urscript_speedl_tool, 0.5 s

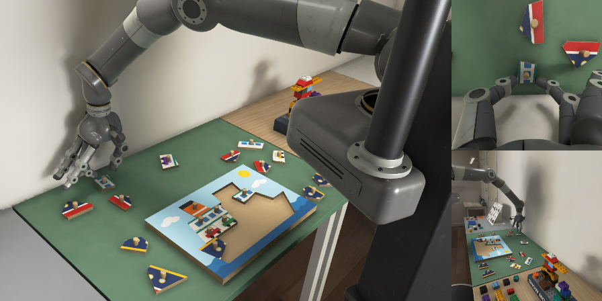R -280 725 1049, 0 100 0, -73 0 -69, 37, tips 0 -31 175, 30 123 159, 0 29 178, -30 116 164. Base. Camera 782, 4 52 85, 100 -9 0

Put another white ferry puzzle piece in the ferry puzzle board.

speedl(in_tool([0.000, 0.001, 0.028, 0.00, 0.00, 0.00]), a=5)
rq_move(206)
set_thumb([0.000, 0.007, 0.000])
set_index([0.000, 0.000, 0.000])
set_middle([0.000, -0.007, 0.000])
set_ring([0.000, 0.006, -0.005])
set_base([0.000, 0.000, 0.000])
